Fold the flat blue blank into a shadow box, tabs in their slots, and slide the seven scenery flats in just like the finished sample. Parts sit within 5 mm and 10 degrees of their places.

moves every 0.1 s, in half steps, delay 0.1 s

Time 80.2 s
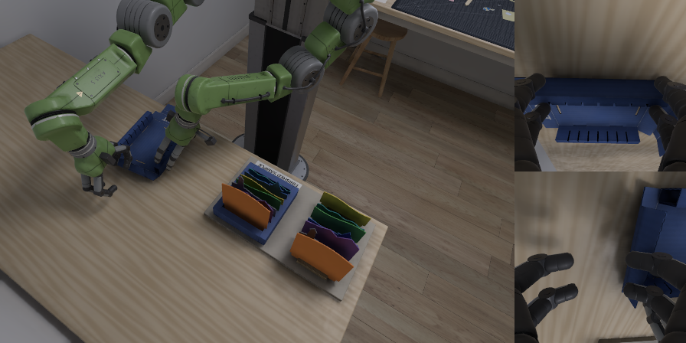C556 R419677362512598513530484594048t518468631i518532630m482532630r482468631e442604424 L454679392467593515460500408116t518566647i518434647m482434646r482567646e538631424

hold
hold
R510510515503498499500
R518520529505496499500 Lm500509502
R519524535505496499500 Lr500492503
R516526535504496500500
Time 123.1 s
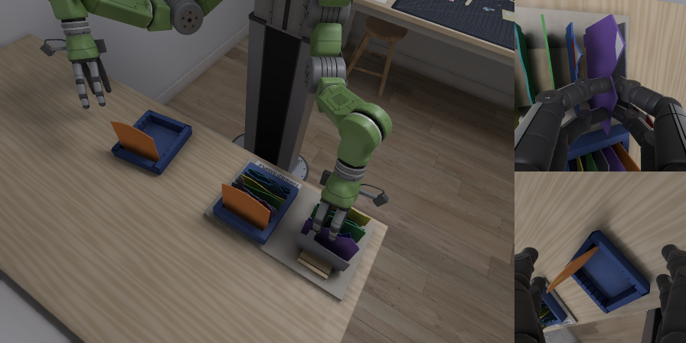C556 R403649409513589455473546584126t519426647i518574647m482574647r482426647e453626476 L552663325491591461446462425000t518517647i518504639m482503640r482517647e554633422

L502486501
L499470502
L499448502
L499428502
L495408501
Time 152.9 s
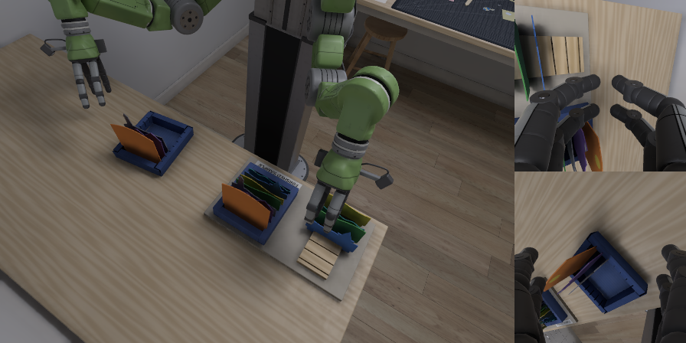C556 R403649410513589455473546584126t519426647i518574647m482574647r482426647e454626476 L549642322486588455449455427011t518519647i518492647m482492646r482520646e555633411

L597534537499502497500
L585554532
L566570526
L539574516
L516566508
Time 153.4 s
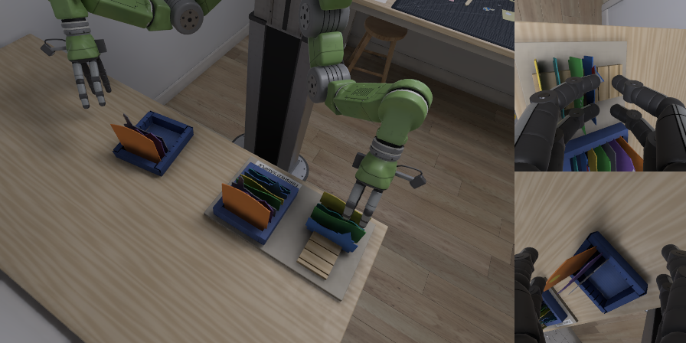C556 R403649410513589455473546584126t519426647i518574647m482574647r482426647e453626476 L569657330487588455448455427011t518519647i518492647m482492646r482520646e557639422

L505538503
L501512503
hold
hold
hold
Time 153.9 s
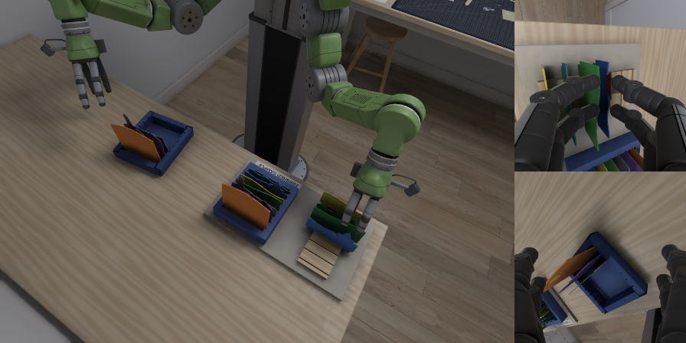C556 R403649409513589455473546584126t519426647i518574647m482574647r482426647e454626476 L569662330487589455448456427011t518519647i518492647m482492646r482520646e557641424

hold
hold
L499498502
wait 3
L502518504
L504536505
L503534507
L505520508
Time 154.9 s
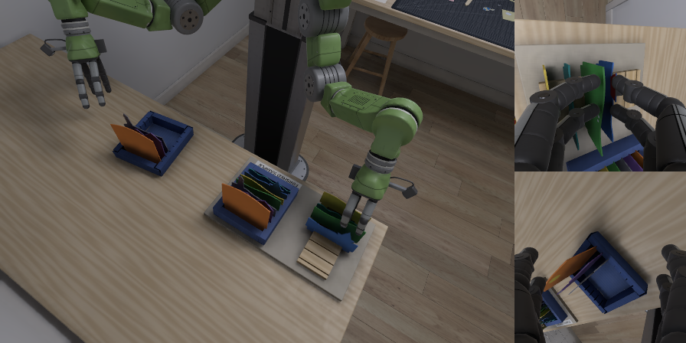C556 R403649409513589455473546584126t519426647i518574647m482574647r482426647e454626476 L569667330487589455448456427011t518519647i518492647m482492646r482520646e556642426

L503508507
hold
hold
L499500502t500497500i500507497m500507497r500496500
hold
Li500507497m500507497
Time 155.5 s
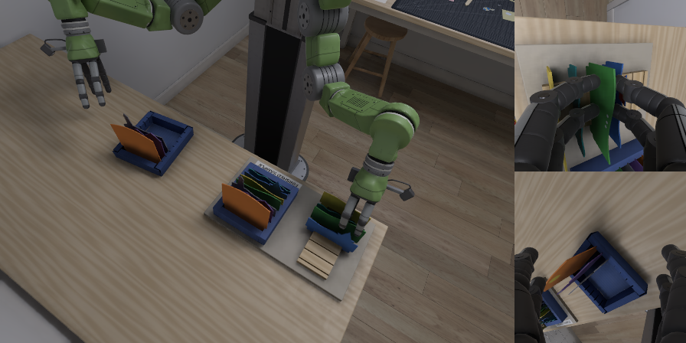C556 R403649409513589455473546584126t519426647i518574647m482574647r482426647e454626476 L570669331487589455448456427006t518518647i518495645m482495645r482518646e556642427

Li500505497m500505497
hold
Lm500503498
Li500503497m500504497
Lt500499499i500504497m500505497r500499500
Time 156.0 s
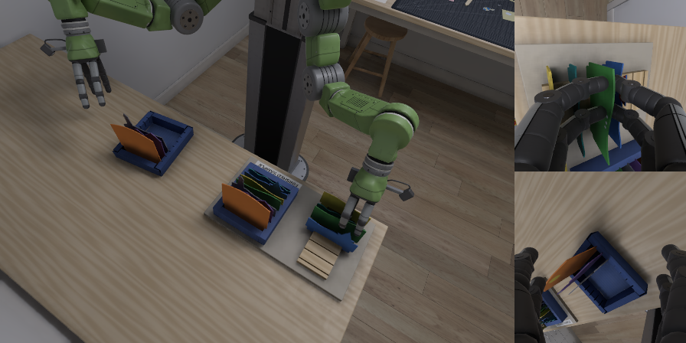C556 R403649409513589455473546584126t519426647i518574647m482574647r482426647e454626476 L570669331487589455448456427000t518517647i518501642m482501642r482517647e556642427

Lt500498498i500504497r500498500
Lt500497498i500505497
Lt500496499i500505497r500497500
Lt500495499r500496499
L502496501t500494499
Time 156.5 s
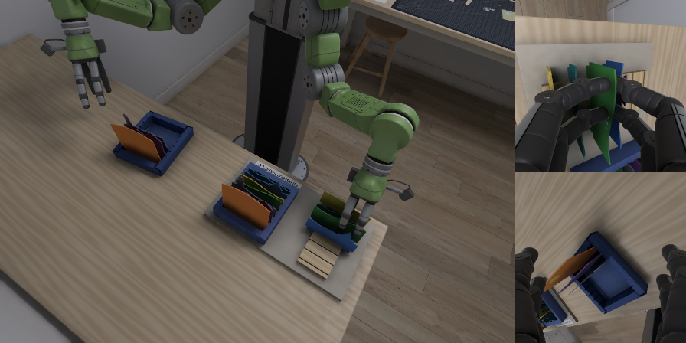C556 R403649409513589455473546584126t519426647i518574647m482574647r482426647e454626476 L570669331487589455448456427000t518517646i518503640m482503641r482517647e556642427

L502486501t500493499
L501472503
L499450502
L497428501
L490410497
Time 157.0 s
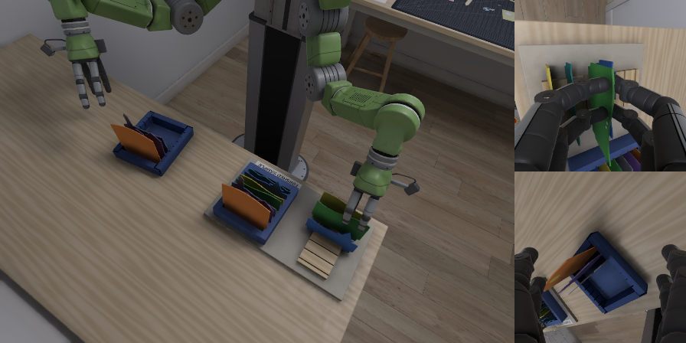C556 R403649409513589455473546584126t519426647i518574647m482574647r482426647e454626476 L569659331487588455448456427000t518515647i518502640m482502641r482516647e557640423

L479400492
L462402486
L443410478
L427426470
L416442466500498500500
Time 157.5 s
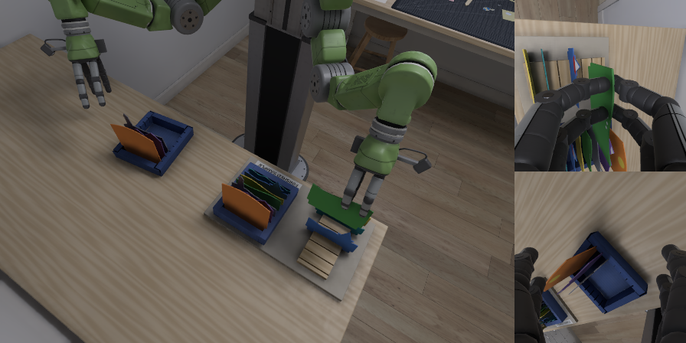C556 R403649409513589455473546584126t519426647i518574647m482574647r482426647e454626476 L555633325488589455448456427000t518515647i518502640m482502641r482516647e557630411

L406460463500496500500
L402474460
L401488459502498501500
L400496461502496501500
L398500465500496500500
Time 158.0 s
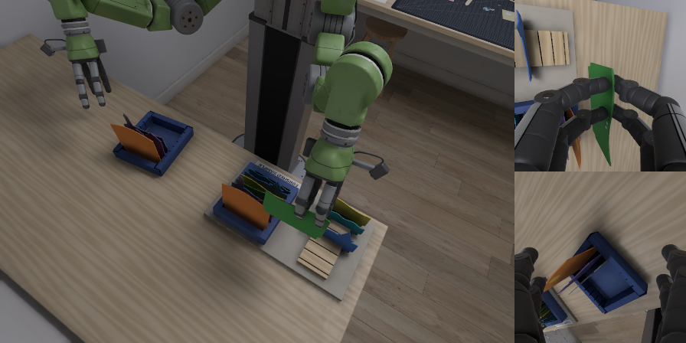C556 R403649409513589455473546584126t519426647i518574647m482574647r482426647e454626476 L530629315490589457450458424000t518515647i518502640m482502641r482516647e547624398

L395502472
L393502485500498500500
L392502498500498500500
L395498516500496500500
L398496535
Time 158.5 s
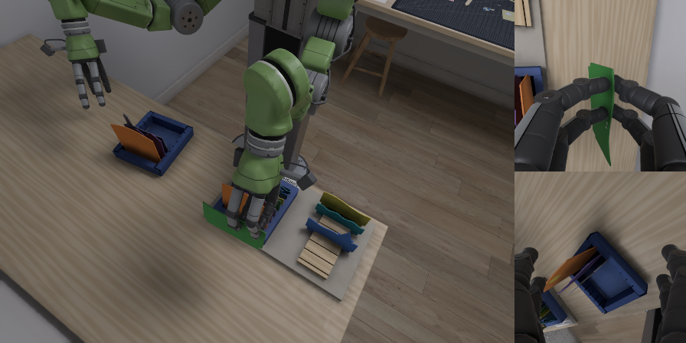C556 R403649409513589455473546584126t519426647i518574647m482574647r482426647e454626477 L501629312492590457452459423000t518515647i518502640m482502641r482516647e533621393

L404494552500498500500
L413492564500498500500
L422488577502496501500
L430486586
L438488591502498501500
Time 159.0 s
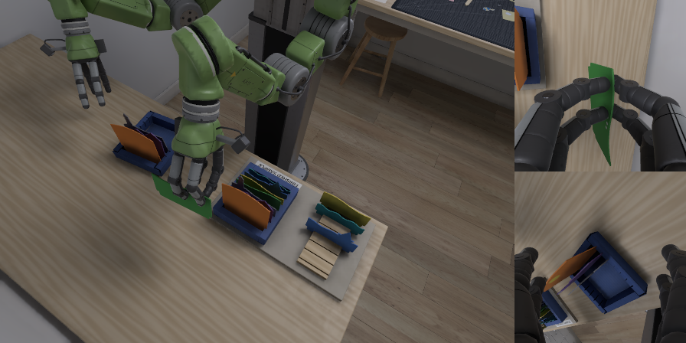C556 R403649410513589455473546584126t519426647i518574647m482574647r482426647e454626477 L477627330493590457454459421000t518515647i518502640m482502641r482516647e523619401

L446488594
L452486597503498499500
L457486600
L458488601503498499500
L458490601
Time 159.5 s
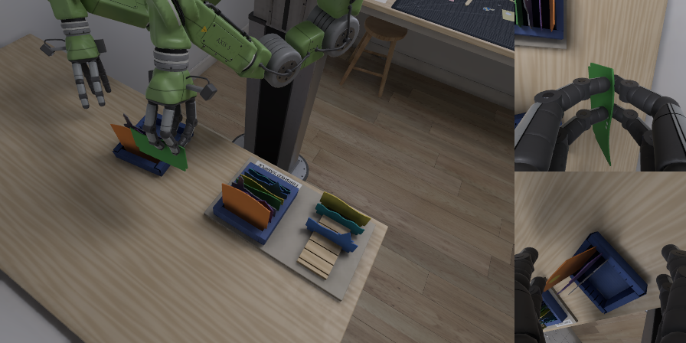C556 R403649410513589455473546584126t519426647i518574647m482574647r482426647e454626477 L464624357495591458456460420000t518515647i518502640m482502641r482516647e519615414

L457494603503498499500
L458500601503496499500
L458508601
L459518599503498499500
Re498502499 L460532595e494488534
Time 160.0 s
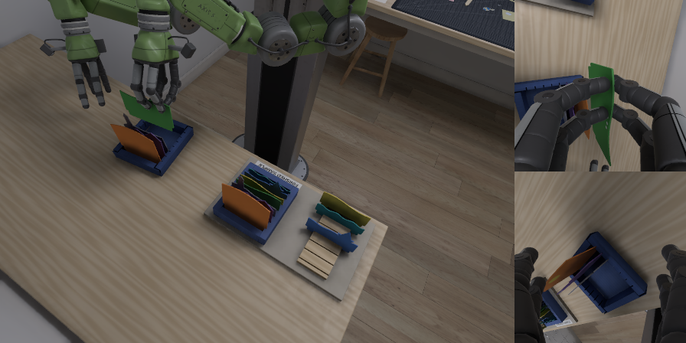C556 R403649410513589455473546584126t519426647i518574647m482574647r482426647e454626476 L452625384497591459457461418000t518515647i518502640m482502641r482516647e518609426

L460546586502498501500e493502531
L468568565e497522524
L478584545
L488582521
L495568504
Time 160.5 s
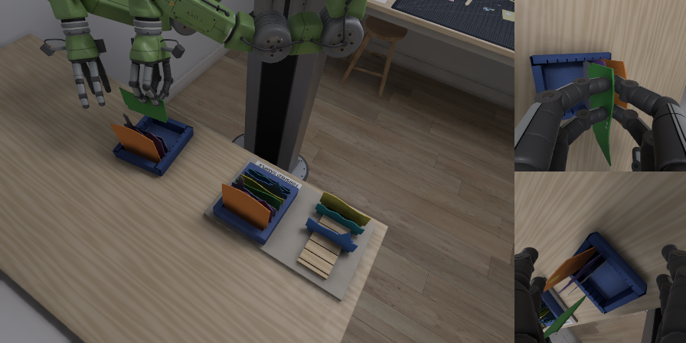C556 R403649410513589455473547584126t519426647i518574647m482574647r482426647e453627476 L444644400497591459458462418000t518515647i518502640m482502641r482516647e517616431

L499538497
L503512499
hold
hold
hold
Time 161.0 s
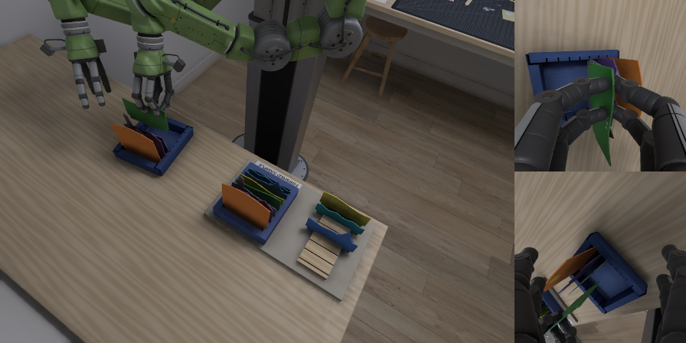C556 R403649410513589455473547584126t519426647i518574647m482574647r482426647e453627476 L444649400497591459458462418000t518515647i518502640m482502641r482516647e517619431

L503498499
L504498498
hold
hold
hold
L504526500
